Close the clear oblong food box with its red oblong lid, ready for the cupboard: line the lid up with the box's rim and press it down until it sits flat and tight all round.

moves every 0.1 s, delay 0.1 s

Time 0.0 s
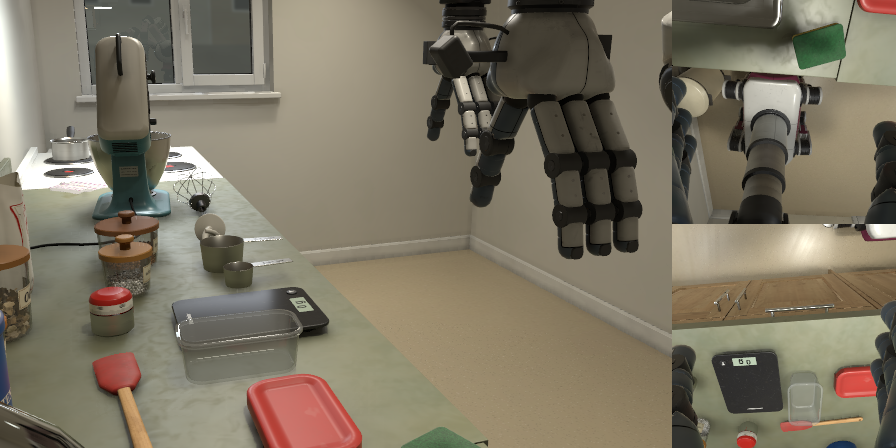C515 R543530488500600500533500406126t500425645i523574647m500574647r477574647e582437428 L537530377500600500467500594126t500576645i523426647m500426647r477426647e590462318

hold
Re503497504
Re508492510
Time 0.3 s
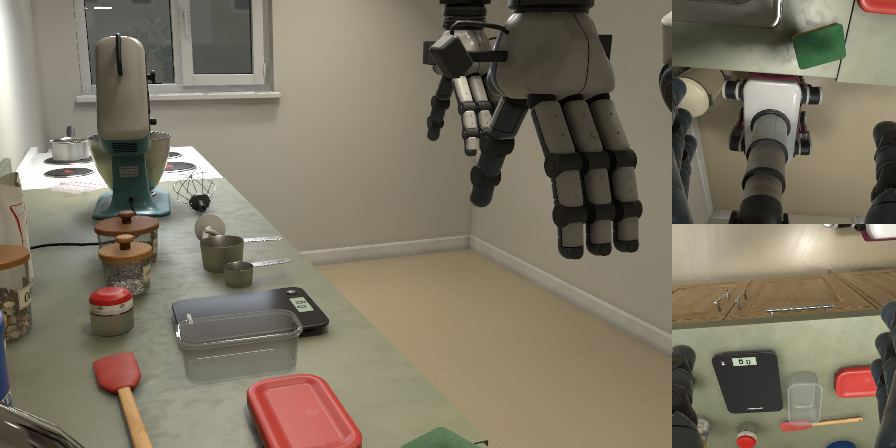C515 R543530488500600500533500406126t500425645i523574647m500574647r477574647e582437428 L537530377500600500467500594126t500576645i523426647m500426647r477426647e590462318

Rt500501500i500499500m500499500r500499500e510490514
R496503494500503500500t500509500i500491500m500491500r500491500e506495506
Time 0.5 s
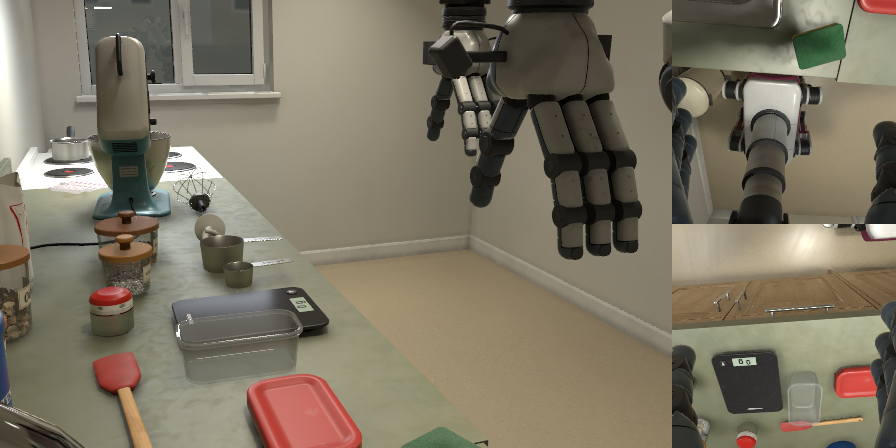C515 R543530488500600500533500406126t500425645i523574647m500574647r477574647e583435430 L537530377500600500467500594126t500576645i523426647m500426647r477426647e590462318

R490507484500508500500t500506502i500499501m500499501r500499501e498504493
R482513472500514500500t500511503i500495501m500495501r500495501e495507487
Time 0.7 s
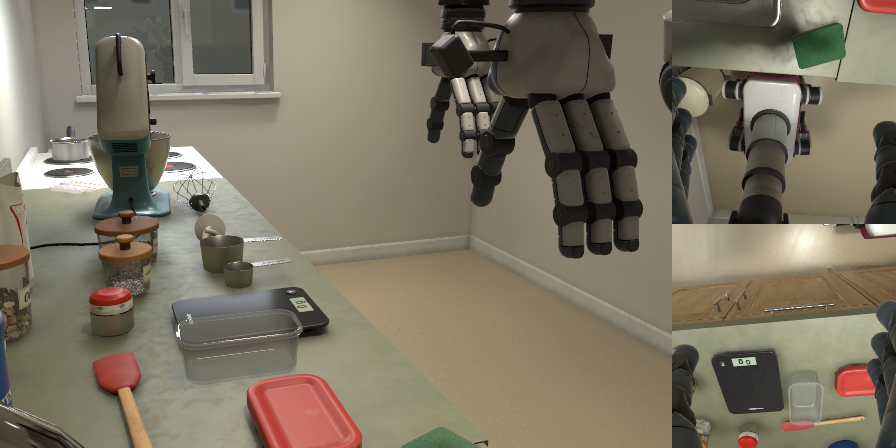C515 R542531486500600500530500405121t500429646i523568647m500568647r477568647e585434432 L538530377500600500467500594126t500576645i523426647m500426647r477426647e590462318

R475518462500519500500t500502499i500497499m500497499r500497499e497505492
R472521456500522501500i500497499m500497499r500497499e497502498
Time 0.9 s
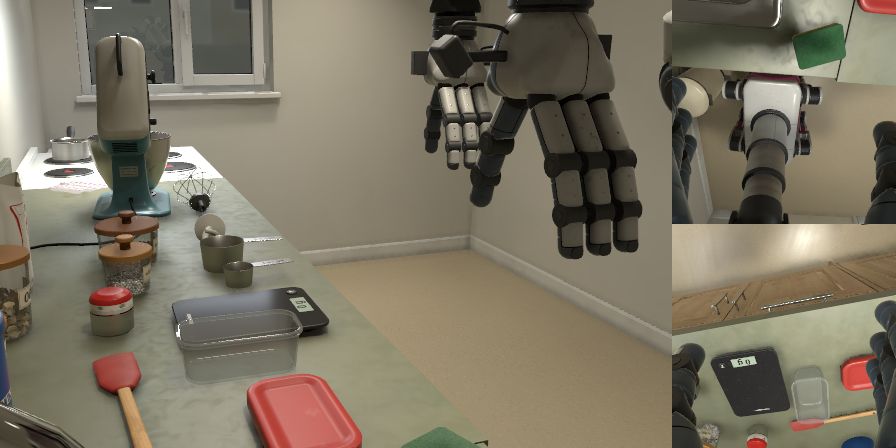C515 R537534479501600501518501402118t500433647i523569648m500569648r477569648e583435429 L537530377500600500467500594126t500576645i523426647m500426647r477426647e590462318

R471522455499523501500t500499498i500498499m500498499r500498499e494504496
R471521454499523501500t500501498i500498499m500498499r500498499e490507497
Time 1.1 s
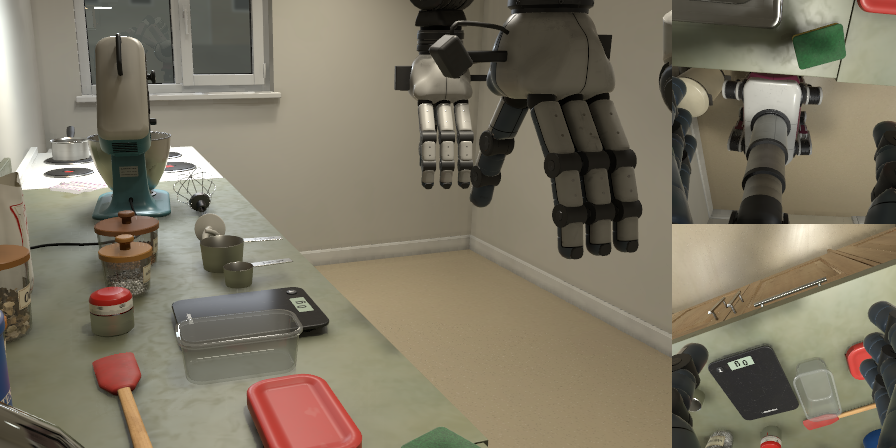C515 R531539469500600501501501400115t500434646i523566647m500566647r477566647e583436427 L537530377500600500467500594126t500576645i523426647m500426647r477426647e590462318

R470522453499523501500t500505502i500496501m500496501r500496501e487509495
R470522454499523501500t500515503i500492502m500492502r500492502e485512493
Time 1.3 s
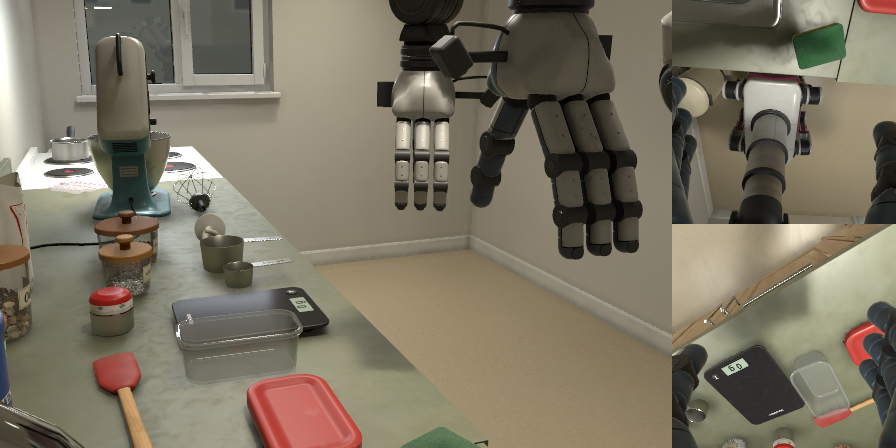C515 R525544459500600501484501401112t500434645i523564647m500564647r477564647e581438426 L537530377500600500467500594126t500576645i523426647m500426647r477426647e590462318

R471522454499523501500t500502500i500499500m500499500r500499500e483513494
R471522454498523501500t500505500i500497500m500497500r500497500e482514495
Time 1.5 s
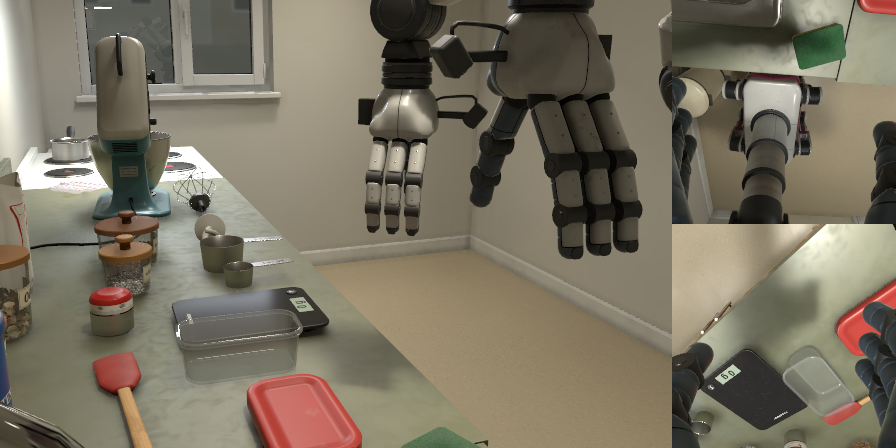C515 R519549449500600501467501405103t500440647i523561648m500561648r477561648e577441424 L537530377500600500467500594126t500576645i523426647m500426647r477426647e590462318

R470521454498523501500t500495498i500503499m500503499r500503499e481516494
R470522454499523501500t500494498i500503499m500503499r500503499e480519493
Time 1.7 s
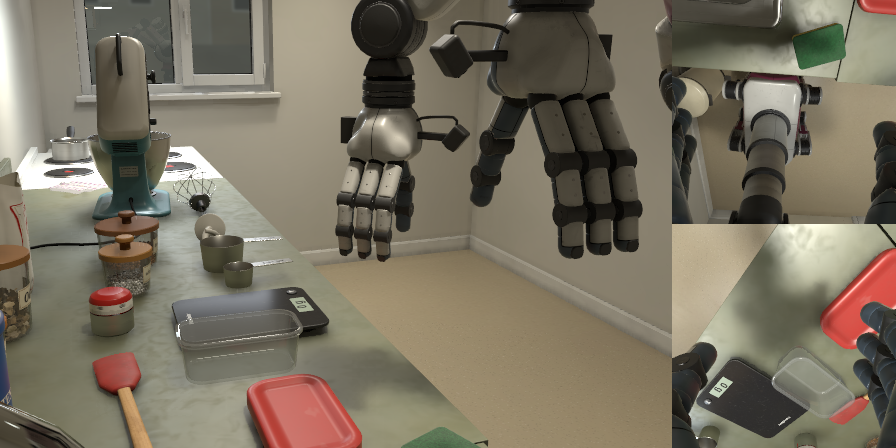C515 R512553439500600500452500413102t500441647i523560647m500560647r477560647e573444422 L537530377500600500467500594126t500576645i523426647m500426647r477426647e590462318

R471523454499523501500e479521494
R471524455499523501500e478525494
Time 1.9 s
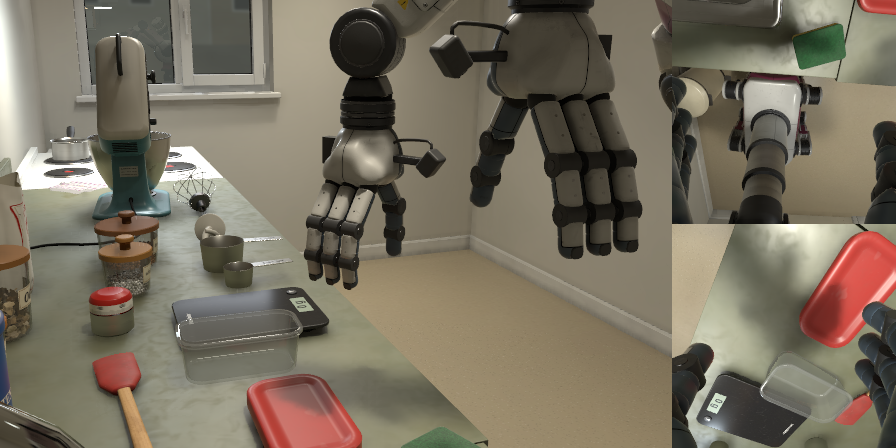C515 R506558429500600501437500422107t500437646i523562647m500562647r477562647e569449420 L537530377500600500467500594126t500576645i523426647m500426647r477426647e590462318

R471526456499523501500e477529492
R474532461499523501500e477533491
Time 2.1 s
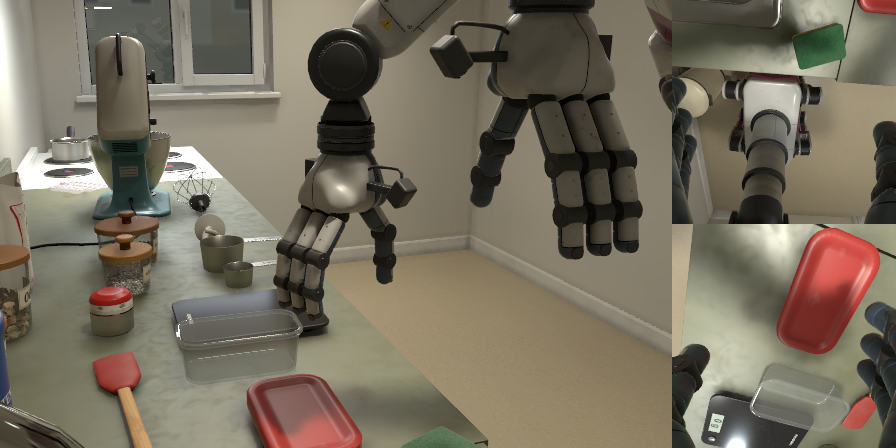C515 R500564420500600500425500434110t500435645i523563647m500563647r477563647e564454418 L537530377500600500467500594126t500576645i523426647m500426647r477426647e590462318

R478539467499523501500e477536493
R486540479499520501500e481533494
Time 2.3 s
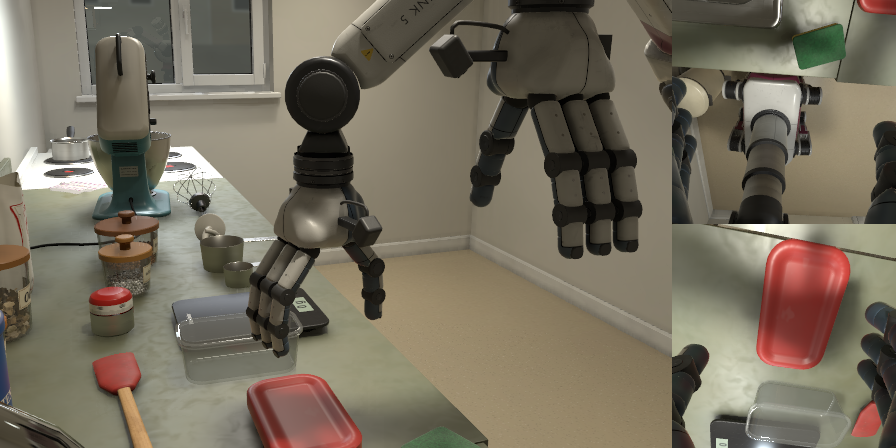C515 R495571412500600500414500448111t500435645i523563647m500563647r477563647e559462416 L537530377500600500467500594126t500576645i523426647m500426647r477426647e590462318

R494535491499516501500e486524498
R498523498499510501500e492513501
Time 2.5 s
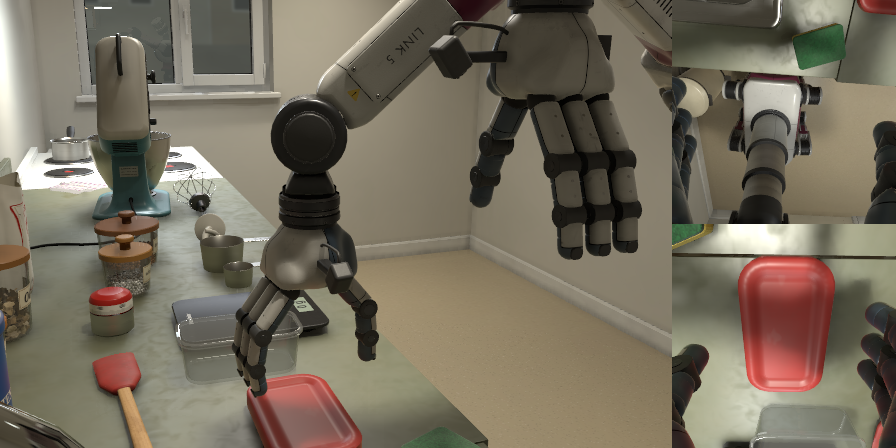C515 R492579408500600500408500461111t500435645i523563647m500563647r477563647e555470415 L537530377500600500467500594126t500576645i523426647m500426647r477426647e590462318

Re497504501
R500501501
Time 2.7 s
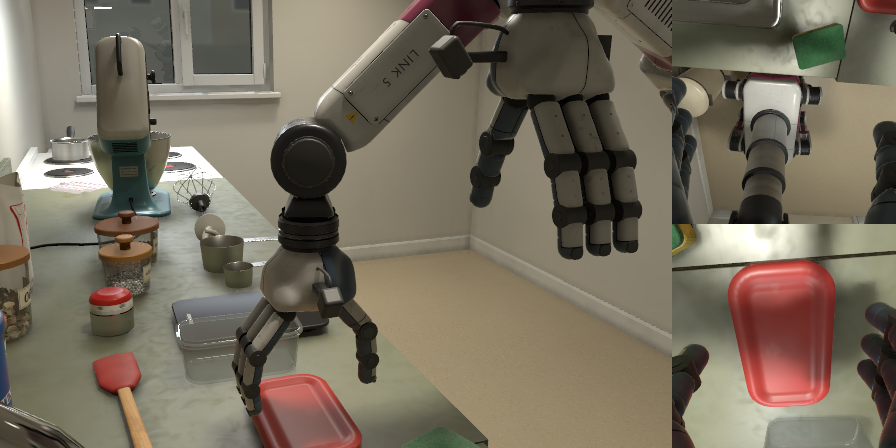C515 R492584407500600499406499466111t500435645i523563647m500563647r477563647e553473415 L537530377500600500467500594126t500576645i523426647m500426647r477426647e590462318

R500500501
hold
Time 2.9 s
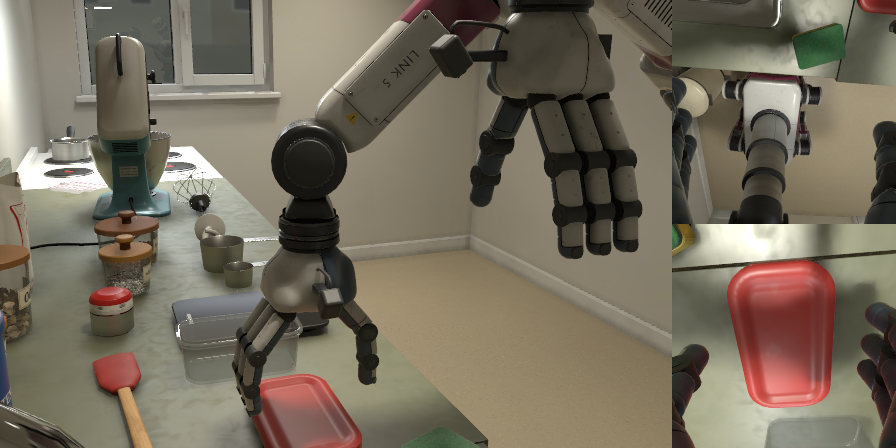C515 R492583408499600499406499466111t500435645i523563647m500563647r477563647e552473415 L537530377500600500467500594126t500576645i523426647m500426647r477426647e590462318

hold
R499510501
R499521501
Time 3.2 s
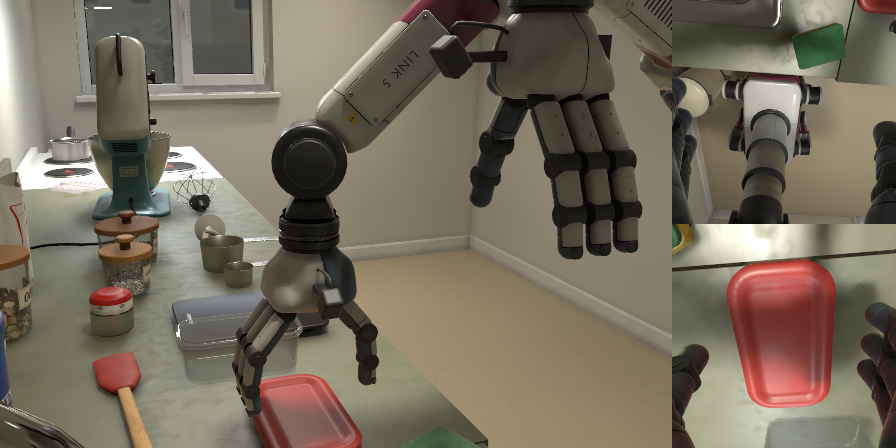C515 R492584408499600499406499466111t500435645i523563647m500563647r477563647e552473415 L537530377500600500467500594126t500576645i523426647m500426647r477426647e590462318

R499527500
R500526500
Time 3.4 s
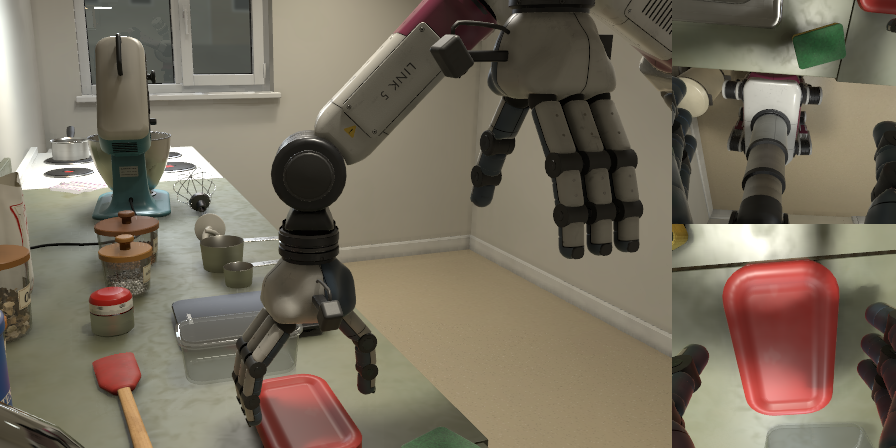C515 R492588408499600499406499466111t500435645i523563647m500563647r477563647e551476414 L538530377500600500467500594126t500576645i523426647m500426647r477426647e590462318

R500522500
R500516500
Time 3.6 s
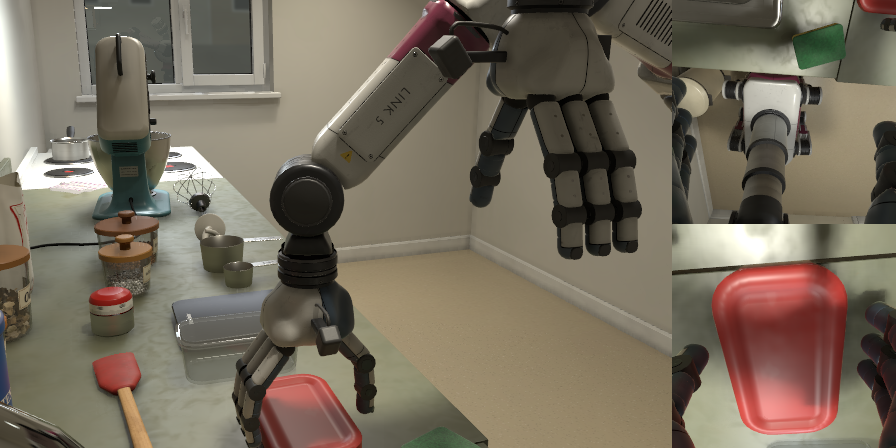C515 R492594408499600499406499466111t500435645i523563647m500563647r477563647e549480414 L537530377500600500467500594126t500576645i523426647m500426647r477426647e590462318

R500510500
R500506500t500506500i500496500m500496500r500496500
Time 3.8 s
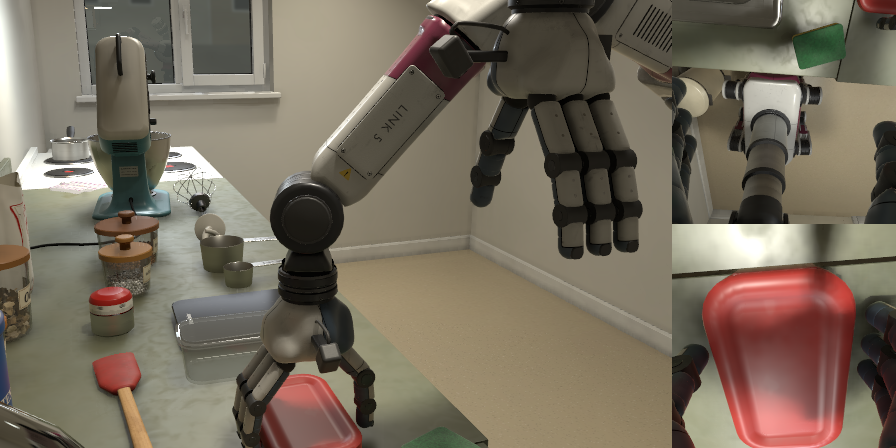C515 R492597408499600499406499466111t500435645i523563647m500563647r477563647e548483414 L537530377500600500467500594126t500576645i523426647m500426647r477426647e590462318

Rt500507500i500495500m500495500r500495500
Ri500495500m500495500r500495500
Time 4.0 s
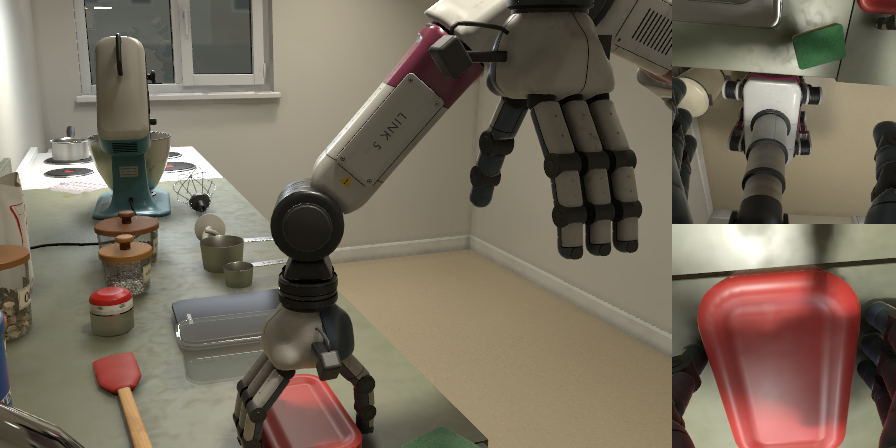C515 R492599408499600499406499466109t500436645i523563647m500563647r477563647e548484414 L537530377500600500467500594126t500576645i523426647m500426647r477426647e590462318

R500499500t500503500i500495500m500495500r500495500
R500498500499501500500i500495500m500495500r500495500
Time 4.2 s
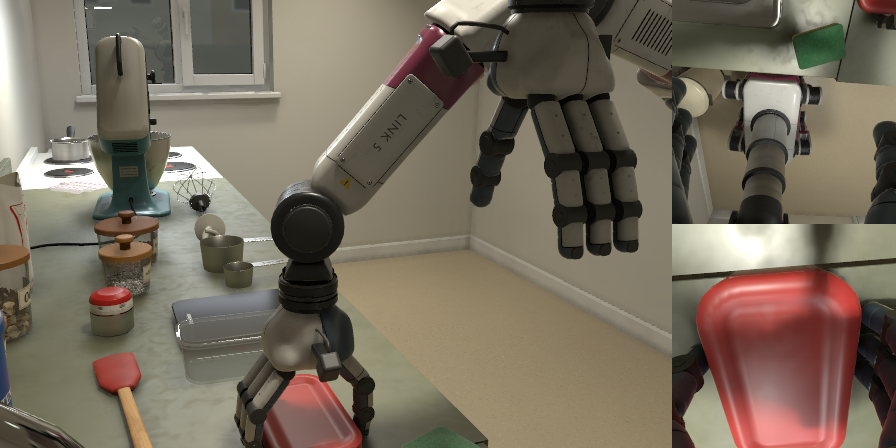C515 R492599408499600499406499466101t500440645i523559647m500559647r477559647e548484414 L537530377500600500467500594126t500576645i523426647m500426647r477426647e590462318

R500498500498501499500t500501500i500495500m500495500r500495500
R500498501497500499500t500502500i500495500m500495500r500495500
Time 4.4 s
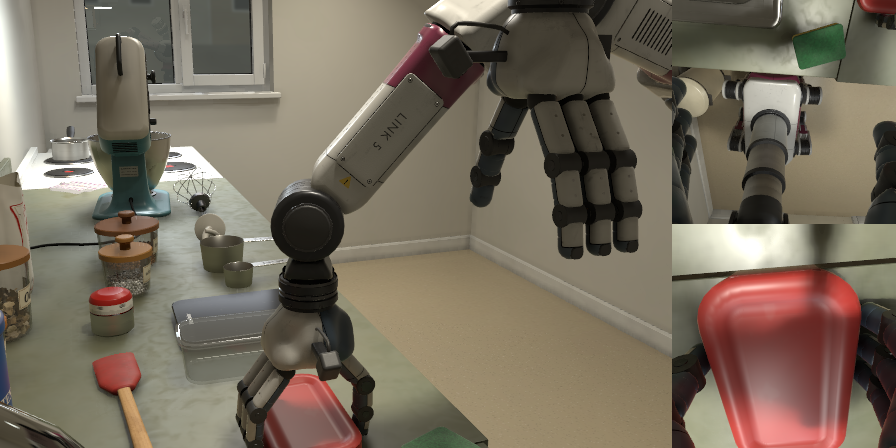C515 R492599408499600499406499467098t500441645i523556646m500556646r477556647e548484414 L537530377500600500467500594126t500576645i523426647m500426647r477426647e590462318

R500497501t500499500i500495500m500495500r500495500e500498501
R500496501498500499500t500500501i500499500m500499500r500499500e501499499
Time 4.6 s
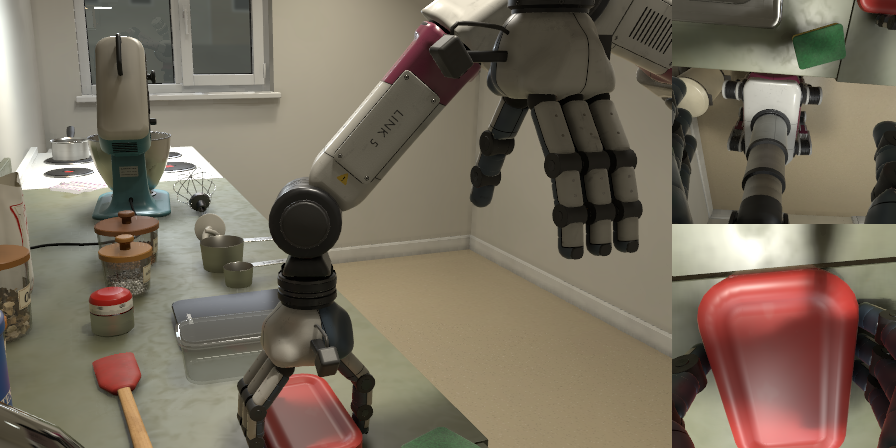C515 R492598408500600497406499467096t500441645i523554646m500554646r477554646e547483415 L537530377500600500467500594126t500576645i523426647m500426647r477426647e590462318

R500496500498500499500t500510502i500496501m500496501r500496501e501500498
R499497500498500499500t500521501i500493501m500493501r500493501e501499500
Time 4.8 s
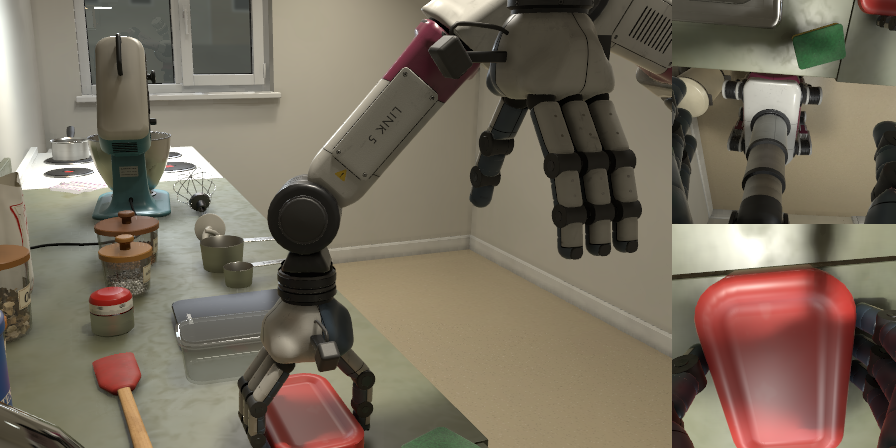C515 R492597408501600495406499467096t500439645i523553646m500553646r477553646e548483415 L537530377500600500467500594126t500576645i523426647m500426647r477426647e590462318

Rt500528500i500488501m500488501r500488501
R500499500i500487500m500487500r500487500
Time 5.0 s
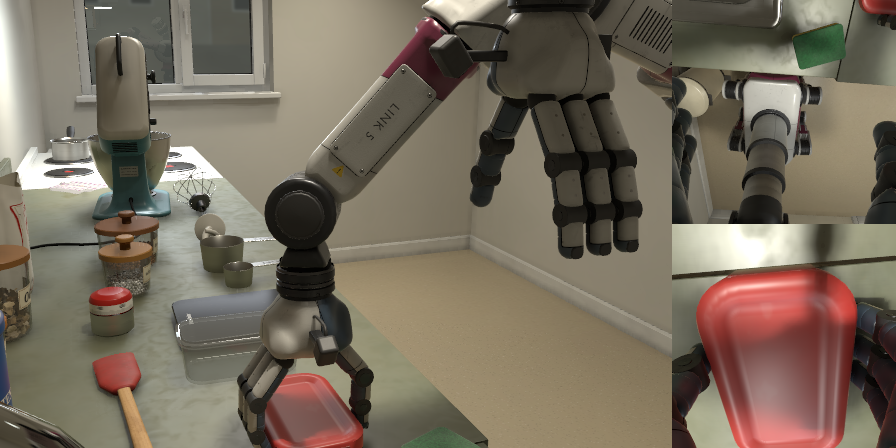C515 R492597408501600494406499467093t500442646i523553647m500553647r477553647e548483415 L537530377500600500467500594126t500576645i523426647m500426647r477426647e590462318

Rt500525499i500485500m500485500r500485500
hold
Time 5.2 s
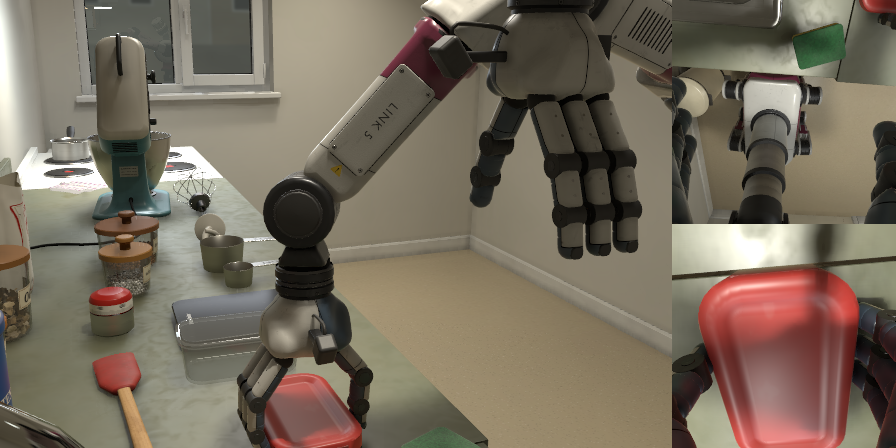C515 R492597408501600494406499467092t500444645i523553647m500553647r477553647e548483415 L537530377500600500467500594126t500576645i523426647m500426647r477426647e590462318

R500498500500499500500
R500489500500493501500
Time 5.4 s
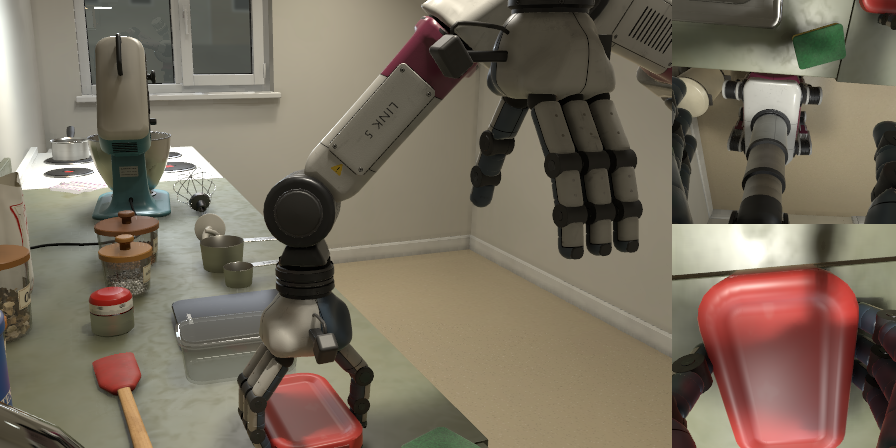C515 R492596408501600494406499467092t500443645i523553647m500553647r477553647e548483415 L537530377500600500467500594126t500576645i523426647m500426647r477426647e590462318

R500478501499486502500
R499467503498479502500
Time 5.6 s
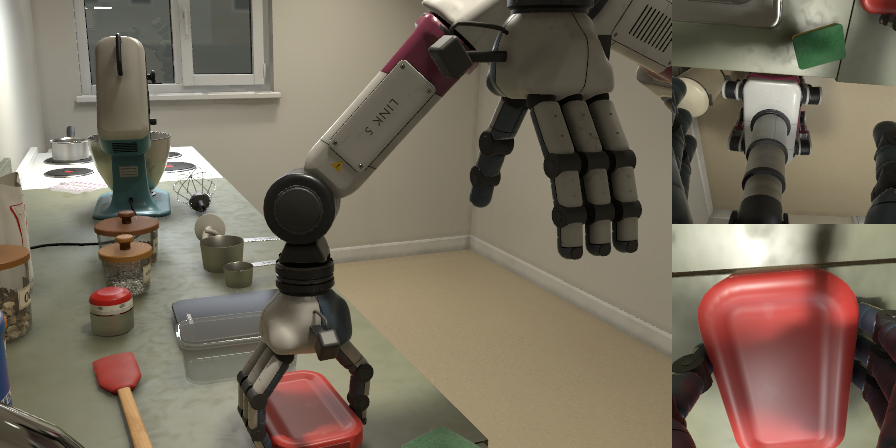C515 R492595408501600494407499463092t500443645i523553647m500553647r477553647e548481415 L537530377500600500467500594126t500576645i523426647m500426647r477426647e590462318

R498461508498474503500
R494466519498472503500
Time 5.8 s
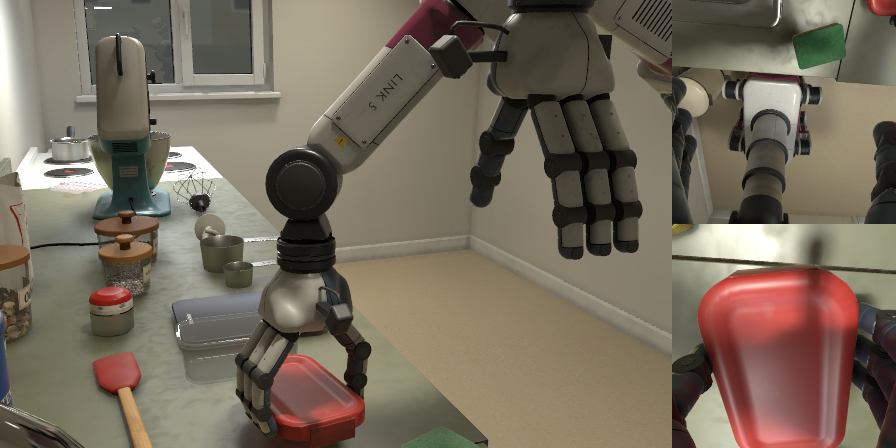C515 R492588409500600492414496449092t500443645i523553647m500553647r477553647e550475417 L537530377500600500467500594126t500576645i523426647m500426647r477426647e590462318

R489476530499471503500
R486487539499472503500e492493523
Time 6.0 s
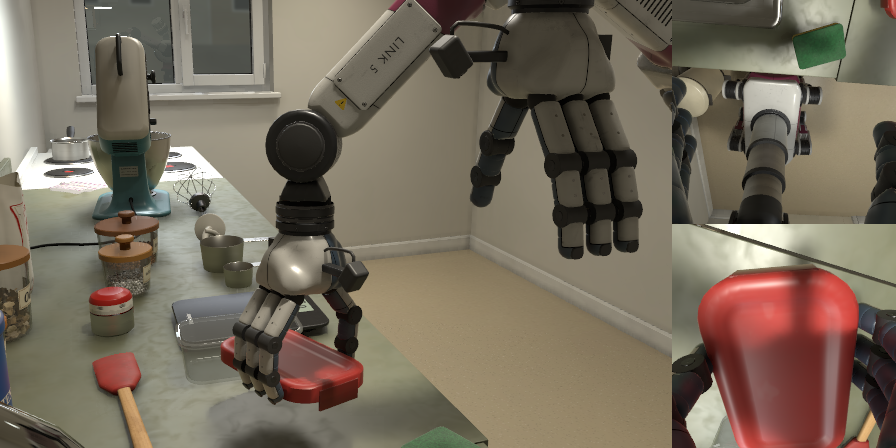C515 R491580412499600491427493432092t500443645i523553647m500553647r477553647e550469422 L538530377500600500467500594126t500576645i523426647m500426647r477426647e590462318

R485494542499472503500e492500517
R486498542499472504500e490505516
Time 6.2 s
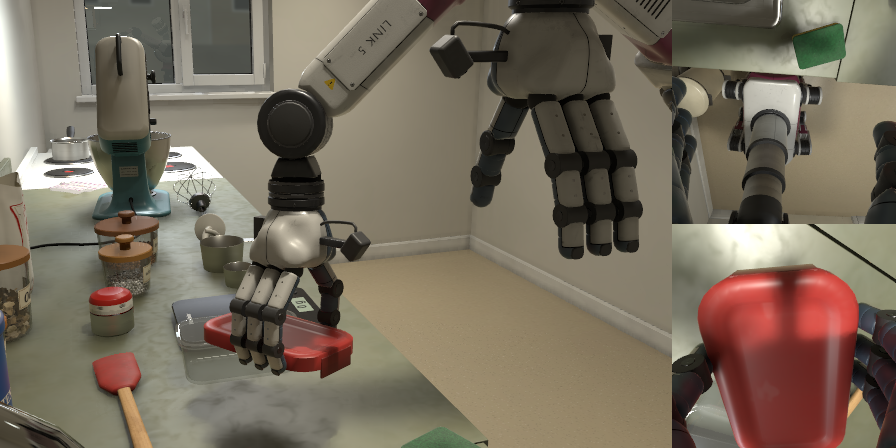C515 R487577420499599489443491418092t500443645i523553647m500553647r477553647e549467427 L537530377500600500467500594126t500576645i523426647m500426647r477426647e590462318

R485498542499472504500e490506517
R485498543499472504500e489505523
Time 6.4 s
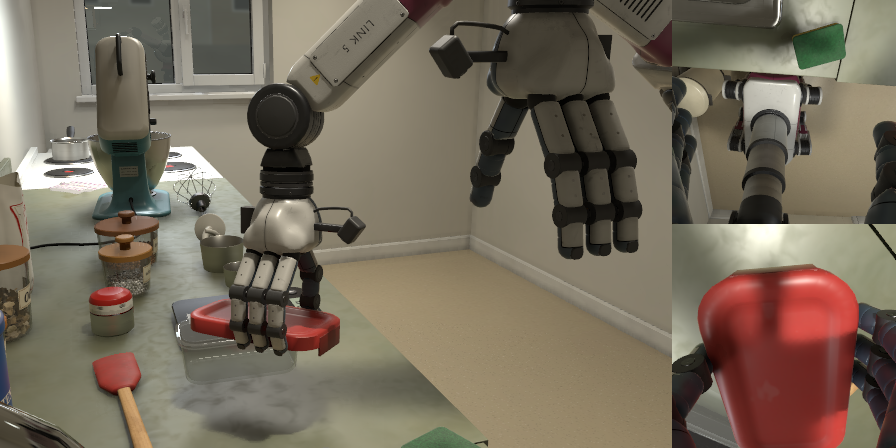C515 R484576429499599488462489408092t500443645i523553647m500553647r477553647e546468431 L537530377500600500467500594126t500576645i523426647m500426647r477426647e590462318

R485499543500472504500e489506524
R485500543501472504500e489510521
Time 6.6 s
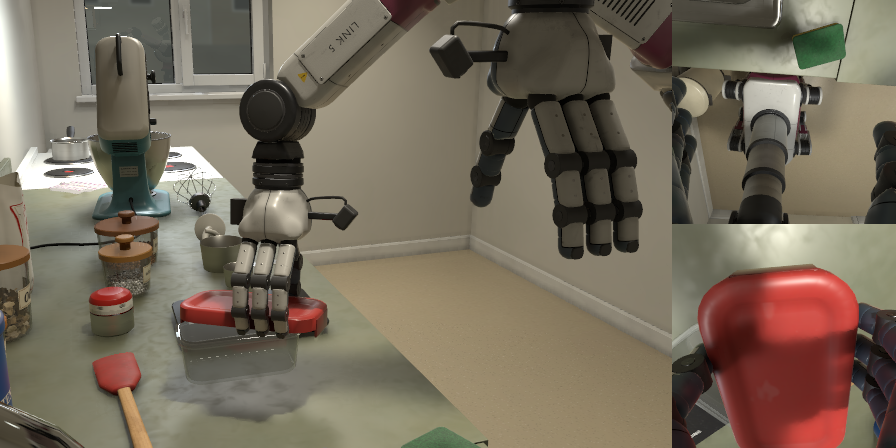C515 R481576438499599487482487403092t500443645i523553647m500553647r477553647e544469436 L537530377500600500467500594126t500576645i523426647m500426647r477426647e590462318

R486502539501472504500e489512521
R490509528501477504500e491511518
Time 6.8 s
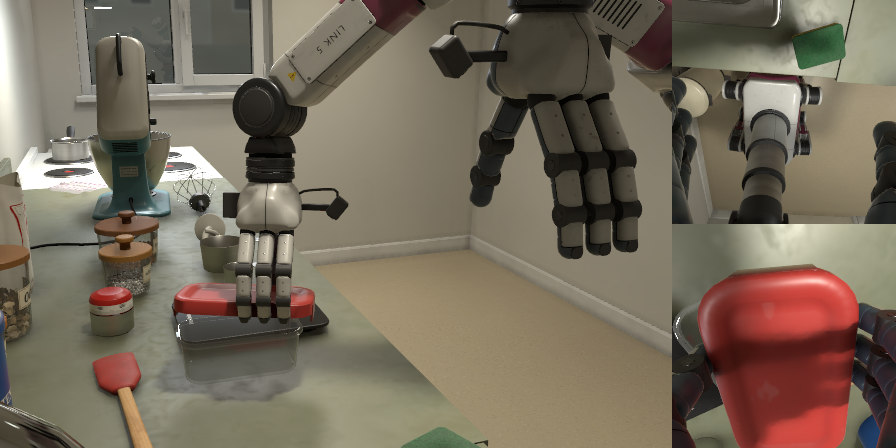C515 R478575448499599487503487401092t500443645i523553647m500553647r477553647e541471441 L537530377500600500467500594126t500576645i523426647m500426647r477426647e590462318

R495513516501484503500e493511509
R498509505501492501500e496508502
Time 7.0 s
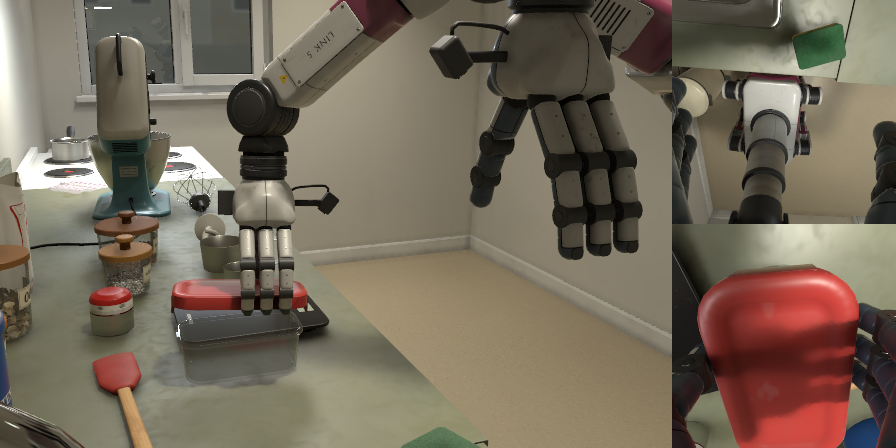C515 R475577455498599487522487403092t500443645i523553647m500553647r477553647e539474445 L537530377500600500467500594126t500576645i523426647m500426647r477426647e590462318

Re498503500
R500500499
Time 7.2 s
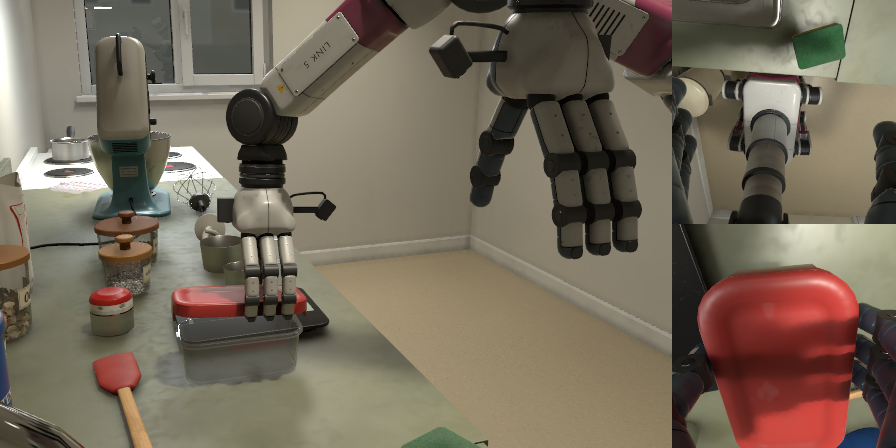C515 R475579456499599487529488405092t500443645i523553647m500553647r477553647e538476446 L537530377500600500467500594126t500576645i523426647m500426647r477426647e590462318

hold
hold
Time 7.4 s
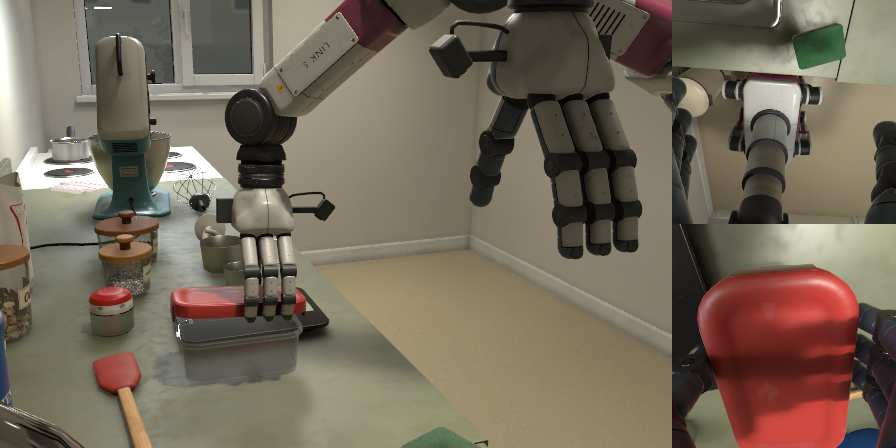C515 R475579456499599487529488405092t500443645i523553647m500553647r477553647e538476446 L537530377500600500467500594126t500576645i523426647m500426647r477426647e590462318

R500502499
R501504499
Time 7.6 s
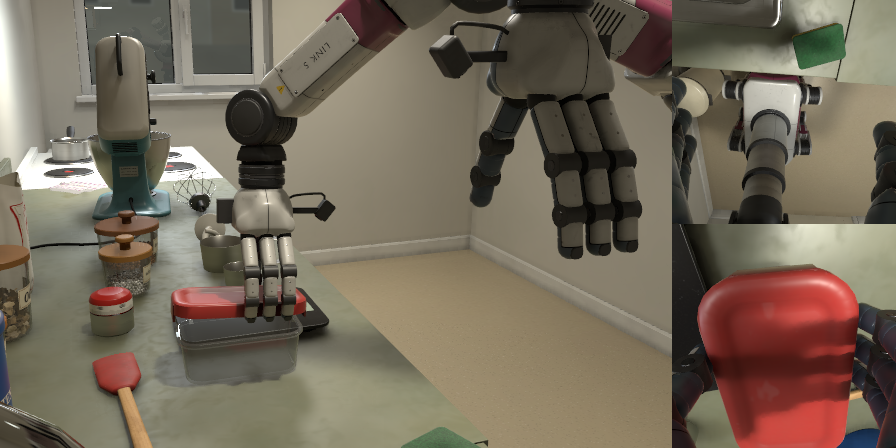C515 R475580456498599487529488405092t500443645i523553647m500553647r477553647e538476446 L537530377500600500467500594126t500576645i523426647m500426647r477426647e590462318

R501505500
R500506500
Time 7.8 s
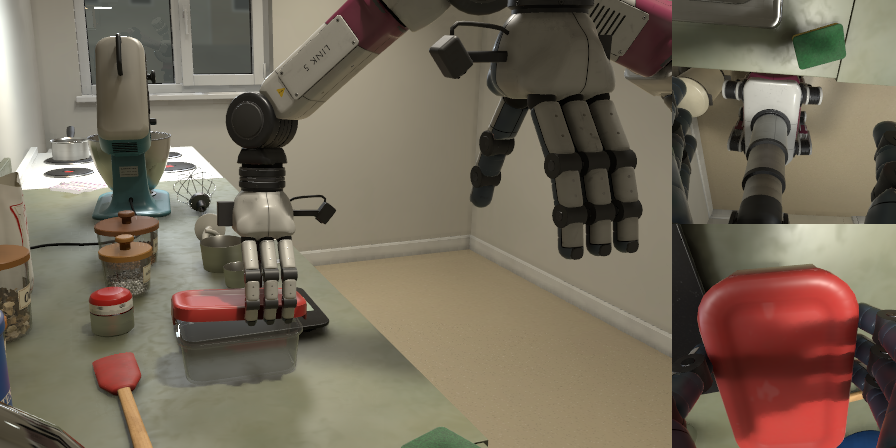C515 R475581456499599488529488405092t500443645i523553647m500553647r477553647e538476446 L537530377500600500467500594126t500576645i523426647m500426647r477426647e590462318

R500506500
R500505500
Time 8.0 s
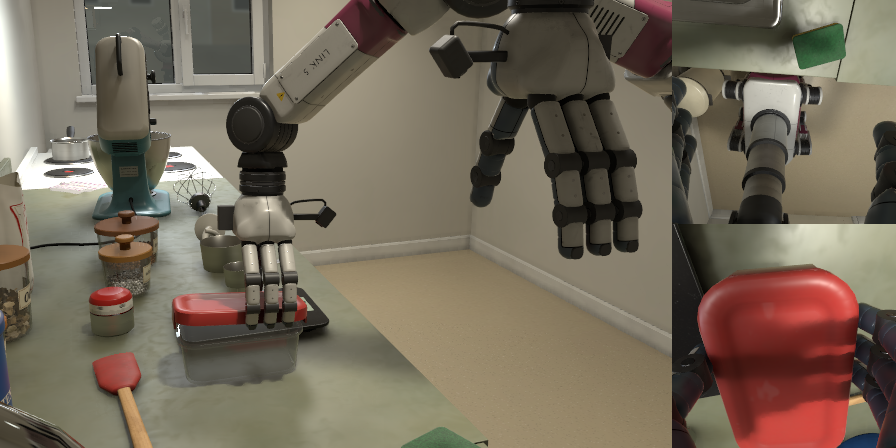C515 R475582456499599487529488405092t500443645i523553647m500553647r477553647e538477446 L537530377500600500467500594126t500576645i523426647m500426647r477426647e590462318

R500505500
R499505500
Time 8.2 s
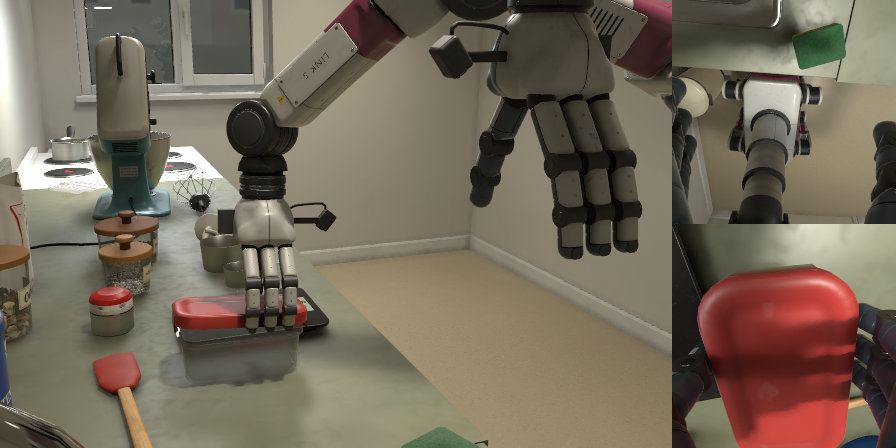C515 R475583456499599488529488405092t500443645i523553647m500553647r477553647e537478446 L537530377500600500467500594126t500576645i523426647m500426647r477426647e590462318

R499504499
R500504498
